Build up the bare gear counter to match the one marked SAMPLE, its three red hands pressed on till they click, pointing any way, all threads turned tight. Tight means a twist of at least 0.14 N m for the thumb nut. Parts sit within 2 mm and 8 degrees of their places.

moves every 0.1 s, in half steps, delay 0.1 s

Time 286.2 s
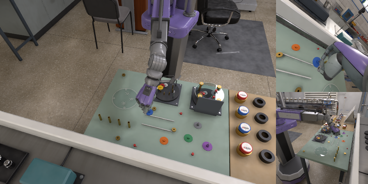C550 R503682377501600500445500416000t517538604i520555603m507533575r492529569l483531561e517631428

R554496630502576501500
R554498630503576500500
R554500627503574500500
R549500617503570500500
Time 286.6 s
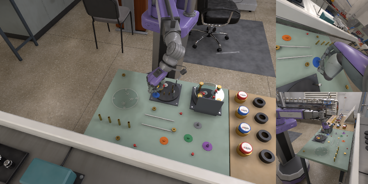C550 R514681403500600499411500455000t517538604i520555603m507533575r492529569l483531561e535630445

R537500594504556501500
R524500564504538501500
R512506532503520500500
R505520512
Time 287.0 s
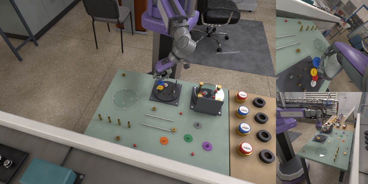C550 R521681422499600499400499492000t517538604i520555603m507533575r492529569l483531561e545630453

R502540504
R499562502
R499564502
R499550502501500498500
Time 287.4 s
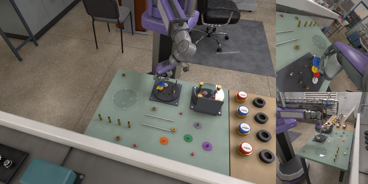C550 R522688423500600500400500495000t517538604i520555603m507533575r492529569l483531561e546636453

R499526502
R499510502
hold
hold
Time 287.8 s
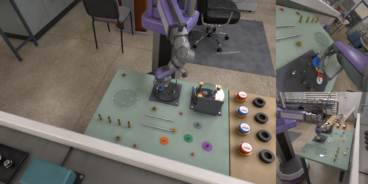C550 R522696423500600500400500495000t517538604i520555603m507533575r492529569l483531561e546641453

hold
R499500502
R499504504
R499508504
R500510503
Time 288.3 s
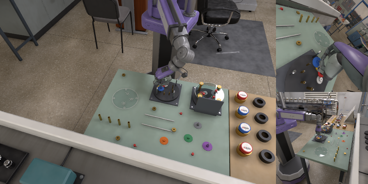C550 R522696423500600500400500495000t517538604i520555603m507533575r492529569l483531561e546642453

R499512502
R499510502
R499508502t501504498r500500497
R499508502
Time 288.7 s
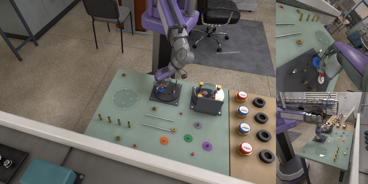C550 R522699423500600500400500495000t517538604i520555603m507533575r492529569l483531561e546644453

R499506502
hold
hold
Rt501503498i500498499r500500499
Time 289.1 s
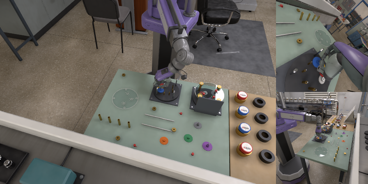C550 R522700423500600500400500495000t518538604i520555603m507533575r492529569l483531561e546645453

Rt500501500i500499500l500500501
Rt500499500i500501500r499500500l499500500
Rr500500499l501500500
Rt500499500i500501500r500500499l501500500
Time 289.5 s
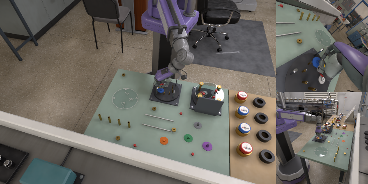C550 R522700423500600500400500495000t518538604i519556604m507533575r492529569l482531561e546645453

Rt500499500i500501500r501500500l501500500
Rt500497500i500502500
Rt500495501i499504501
Rt500496500i499505501m500501503r499500502l500500502
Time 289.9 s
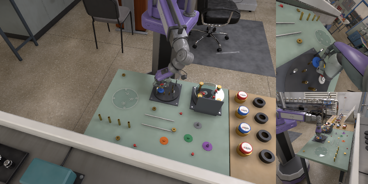C550 R522700423500600500400500495000t518535604i519558603m507533575r493529569l483531561e546645453

Rt500499500m500502507r499500504
Rm500501503r499500505l500500505
R499488502m500501503r500500504l500500505
R500472500m499501503r500501503l500500503
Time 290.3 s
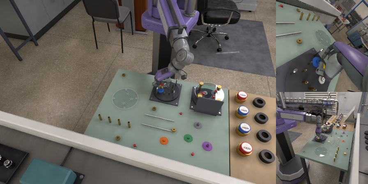C550 R522700423500600500400500495000t518533604i519562605m507534580r492529573l483531564e546645453

R499444486502492501500r500501503l500501502
R496422465503480503500m500501503l500501502
R494428428506460502500m500501503r500501502l500501505
R493454396510440504500m500501503
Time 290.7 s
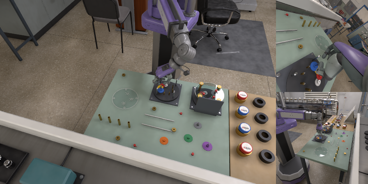C550 R522688419499600502401499486001t518533604i519563605m506535583r492530577l482532567e546637451

R493478371512428505500
R492492363512422508500m500501502
R494504359511420509500
R494516359508418509500
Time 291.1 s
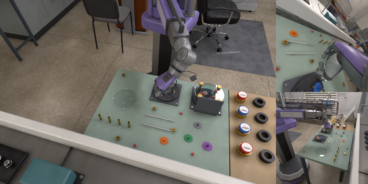C550 R521684394492599509419499441001t518533604i519563605m506536586r492531578l482532570e543632436

R494542359506420511500
R494570362505420512500
R494590367504422511500
R493594377502428510500
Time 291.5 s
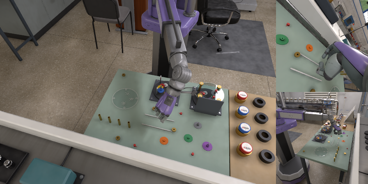C550 R520694366480597509461500408001t518533604i519562605m506537587r492531578l482532570e537639416

R494574407501444508500
R496548441498464506500
R497524473497482503500
hold
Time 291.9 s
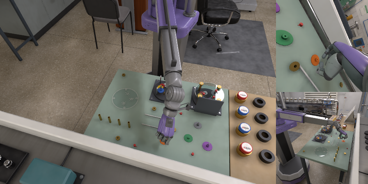C550 R519708348472596502494501400001t518533604i519562605m506537587r492531578l482532570e531653401

hold
hold
R499504502
R499512502
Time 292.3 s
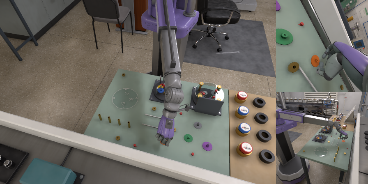C550 R519708348472596501496500400001t518533604i519562605m506537587r492531578l482532570e530654400

R499520502
R500524503
R500522503
R500516503
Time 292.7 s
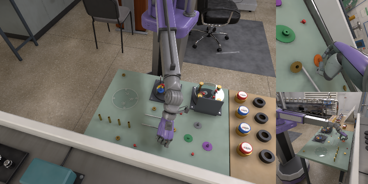C550 R519713348472596501496500400001t518533604i519562605m506537587r492531578l482532570e530657400

R499508502
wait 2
R500500503
hold
Rt500504500i500497500
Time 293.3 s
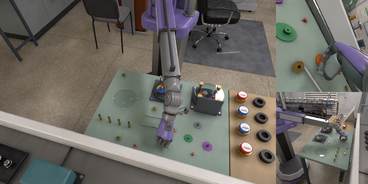C550 R519714348472596501496500400001t518533604i519562604m506537587r492531578l482532570e530659400

Rt499505500i500496500
Rt500505500
Rt500498500
Rt500500498i500499499m500499499r500500499l500500499
Rt500502498i500498499m500498496r500499496l501500497
Ri500498499l501499496
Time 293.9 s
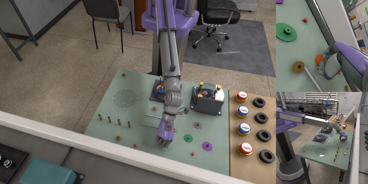C550 R519714348472596501496500400000t517535604i519559604m506536587r492531578l482532570e530659400

R499496502m500498496r500499496l501499496
R499494502t501503499i501498500m500498496r500499496l501499496
R499492502m500498496r500499496
R500484503i500498499m500499496r500499496l501500498
